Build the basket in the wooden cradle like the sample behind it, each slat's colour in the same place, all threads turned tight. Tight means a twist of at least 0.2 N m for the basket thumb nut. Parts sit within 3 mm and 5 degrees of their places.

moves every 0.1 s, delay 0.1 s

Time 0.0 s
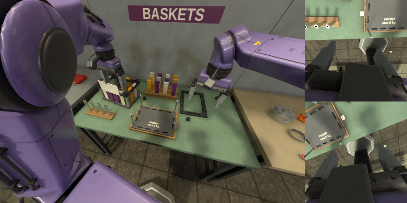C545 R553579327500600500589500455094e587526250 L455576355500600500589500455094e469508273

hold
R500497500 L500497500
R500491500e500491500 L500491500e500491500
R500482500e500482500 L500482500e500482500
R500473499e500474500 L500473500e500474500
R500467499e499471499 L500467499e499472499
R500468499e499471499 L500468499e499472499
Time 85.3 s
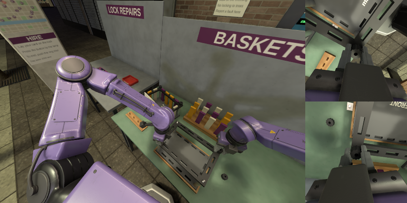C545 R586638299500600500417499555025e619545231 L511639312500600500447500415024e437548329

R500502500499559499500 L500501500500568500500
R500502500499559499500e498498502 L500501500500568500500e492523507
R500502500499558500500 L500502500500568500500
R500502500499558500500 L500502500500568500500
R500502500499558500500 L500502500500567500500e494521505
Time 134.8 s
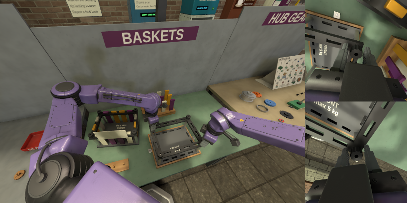C545 R571641311500600500550500586038e613550247 L499641336500600500456500590037e417569329

R500499500500428500500 L500499500500429500500e504490500
R500499500500428500500 L500500500500429500500
R500500499500427500500 L500500500499429500500
R500500499500427500500 L499500500499429500500e504489499
R500500499500427500500 L500499500500428500500
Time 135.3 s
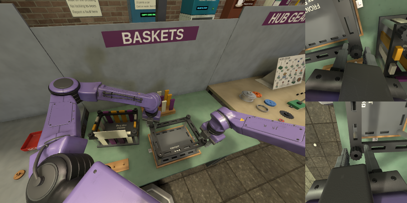C545 R571640311500600500443500582038e612550247 L499641336500600500400500499037e418563328

R500499500500428500500 L500499500500428500500
R500499500500428500500 L500499500500429500500e506488499
R500500500500428500500 L500500500500429500500
R500500500500427500500 L500500500500429500500
R500500500500427500500 L500500500500429500500e506486498
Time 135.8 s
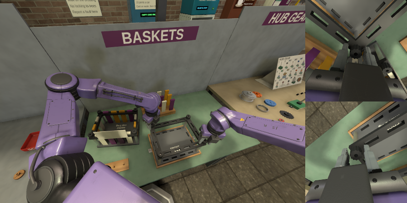C545 R571640311500600500400500503038e612549247 L499640336500600500440500420037e420559328

R500500500500427500500 L500500500499429500500
R500500500500428500500 L500500500499428500500e506486497
R500500500500428500500 L500499500500428500500
R500500500500428500500 L500499499500428500500e508483496
R500500500500428500500 L500499499500429500500
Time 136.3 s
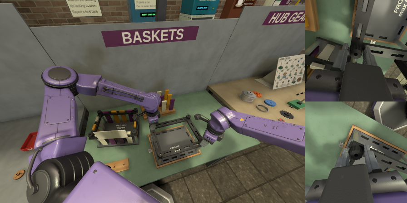C545 R571640311500600500455500411038e612549247 L499640336500600500546500411037e423551326

R500500499500427500500 L500500500500429500500e509482496
R500500500499427500500 L500500500500429500500
R500500500499427500500 L500500500500429500500e512480494
R500500500499428500500 L500500500500441500500
R500500500500428500500 L500500500500462500500
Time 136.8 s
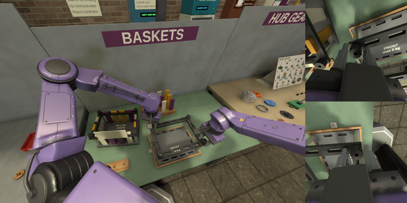C545 R571640311500600500545500411038e612549247 L499640336500600500598500482037e427544325

R500499500500428500500
R500500500500427500500
R500500500500440500500
R500500500500462500500
hold
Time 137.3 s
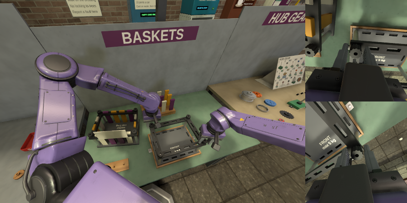C545 R571640311500600500600500491038e612549247 L499640336500600500599500516037e429541324

hold
hold
hold
R500500500500500500462 L500500500500500500462
hold
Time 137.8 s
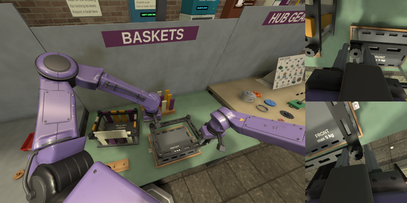C545 R571640311500600500600500506027e612549247 L499640336500600500599500515033e429541324

hold
hold
R500500500500512500500 L500500500500511500500
R500500500500534500500e498497501 L500500500500531500500e492511504
R500500500500555500500 L500500500500549500500
R499500500500567500500 L500500500500560500500e487520506
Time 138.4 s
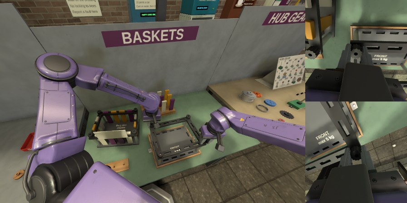C545 R571640311500600500599500485025e612548247 L499640336500600500600500497025e427544324

R499500500500571500500 L500500500500563500500
R499500500500572500500 L501500500500564500500e488519505
R499500500500572500500 L501500500500564500500
R499500500500572500500 L501500500500564500500e492519505
R499500500500573500500 L501500500500564500500
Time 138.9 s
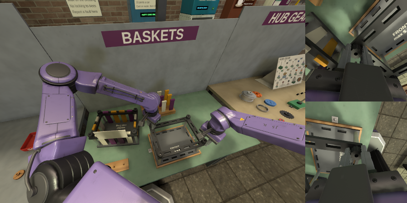C545 R571640311500600500541499409025e612549247 L499640336500600500560500420025e423551326

R499500500500573500500 L501500500500564500500
R499500500500573500500 L501500500500564500500e494515503
R499500500500572500500 L501500500500564500500
R499500501500572500500 L501500500500564500500
R499501501500572500500 L501500499500564500500e495513502
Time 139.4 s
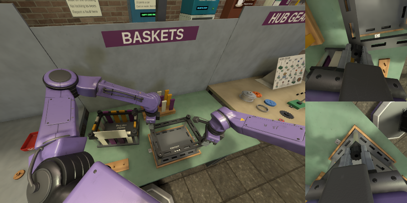C545 R571640311500600500442500419025e612549247 L499640336500600500473500404025e420557328

R499501501500573499500 L501500499500564500500
R499501501500573499500e498498501 L501500499500564500500e496515502
R499501501500572499500 L501500500500565500500
R499501501500572499500 L501500500500565500500
R500501501500572499500 L501500500500565500500
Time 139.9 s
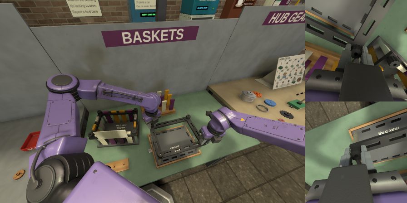C545 R571640311500600500400500498025e612549247 L499640336500600500411500454025e419562328

R500501501500573499500 L501500500500564500500e496511501
R500501501500573499500 L501500500500564500500
R500501501500573499500 L500500499500564500500
R500501500500572499500 L500501500500564500500e498513501
R500501500500572500500 L500501500500564500500
